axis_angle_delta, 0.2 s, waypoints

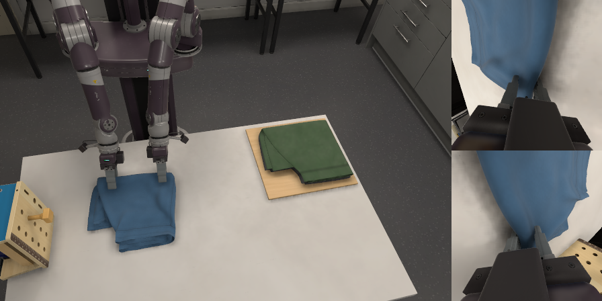R 493 -82 26, 52 -1 -85, 85 2 52, 33. L 476 90 25, 56 1 -83, -83 -2 -56, 34. Base. Camera 1191 196 1139, -59 9 -80, 9 99 5

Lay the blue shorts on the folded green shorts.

right position: 0.5 0.1 0.0; rotation: 0.05 -1.00 0.00 10.3; gripper: 2.1
left position: 0.7 0.1 -0.1; rotation: 0.05 -1.00 0.01 8.7; gripper: 2.2
base: 0.0 0.0 0.0
